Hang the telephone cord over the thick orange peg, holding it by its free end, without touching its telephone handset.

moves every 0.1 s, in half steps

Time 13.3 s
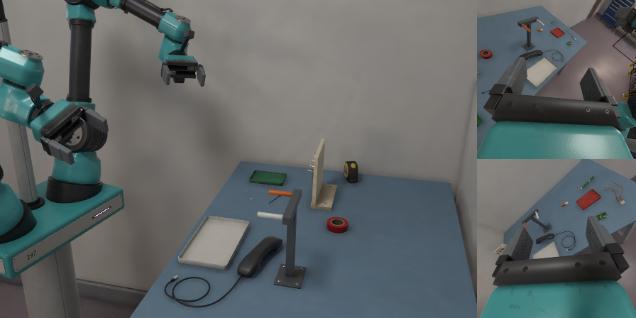C523 R418597501584531457447536423094 L459596624528526407406487468094

hold
L500508490501504502500
L499522474504510502460
L496536456507514503460
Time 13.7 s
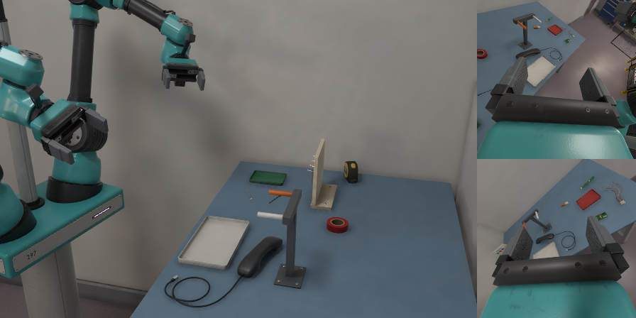C523 R418597501584531456447536423094 L459599621524527407405487471092

L494546443508518504460
L496558432509524506460
L496566422512528506460
L495568420513526505460
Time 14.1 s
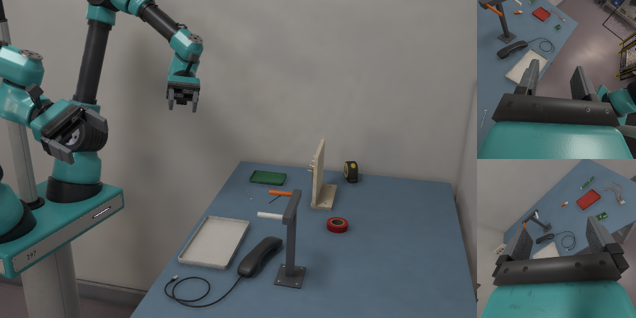C523 R418597501584531456447536423094 L458613604504536407402485490051

L495568420512526503467
L495568420511526502500
L495568420511526502500
L495568417510524500500
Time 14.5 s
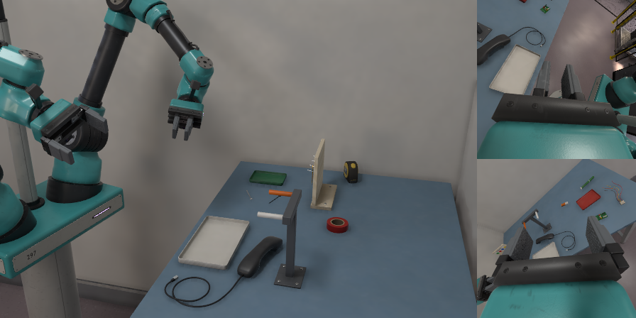C523 R418597501584531456447536423094 L457626588487543411402483506023

L496568419509524499500
L496568419510524497500
L497566421509522496500
L496566419507520495500
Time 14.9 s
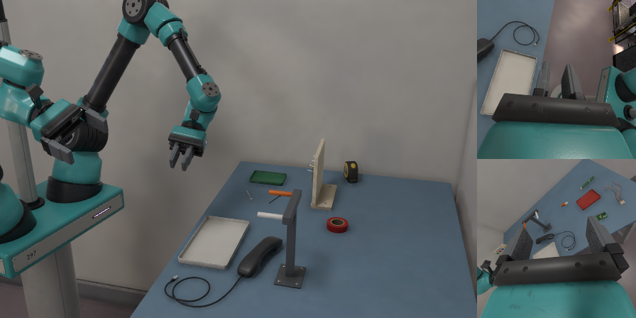C523 R418597501584531456447536423094 L456643568471551419404484524023

L496568419507520495500
L497568421505520494500
L499568420504518492500
L497566421503518490500
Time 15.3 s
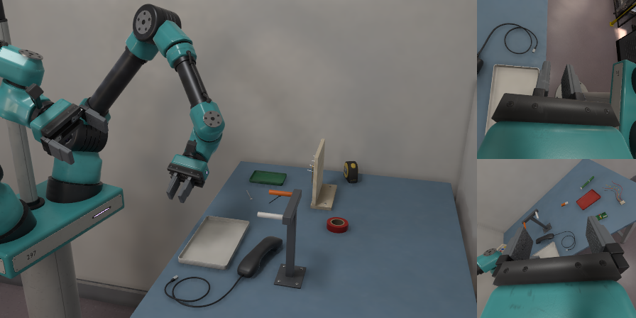C523 R418597502584531456447536423094 L455657552463555425408487536023

L498568418503518490500
L499566420502516489500
L499566420500514490500
L500564424500514490500
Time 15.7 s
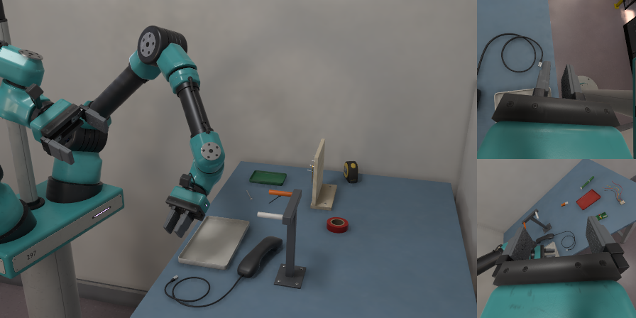C523 R418597501584531456447536423094 L455674532457559432413494550023

L500558431499514488500
L500546441499510491500
L499536454498506494500
L500522473498504494500
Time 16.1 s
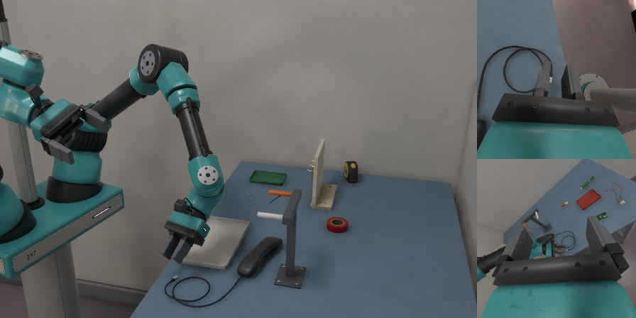C523 R418597501584531456447536423094 L454683520455561435417499556023

hold
hold
hold
L500502500
L500514503
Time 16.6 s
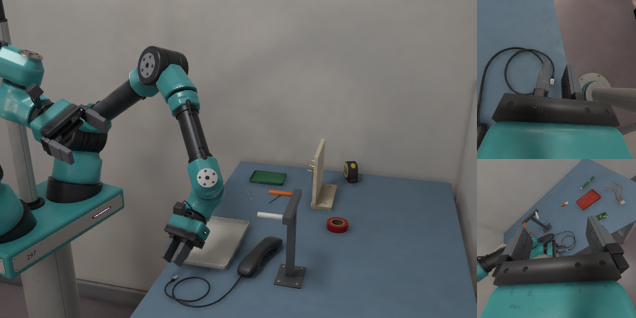C523 R418597501584531457447536423094 L454684519456562435418500557023

L498530504
L499538506
L499542506
L500534503
